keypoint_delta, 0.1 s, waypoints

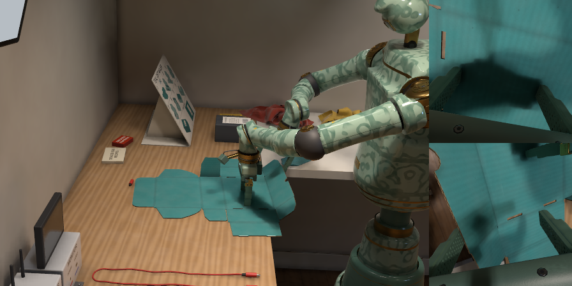R 226 806 1835, -35 94 -1, -94 -35 -6, 99. L 137 859 1698, 0 100 0, -6 0 100, 100. Base. Camera 874, 2 37 93, 100 -4 0

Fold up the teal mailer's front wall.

R462484498490497498506500501 L500511501502502500502498491 B500500500
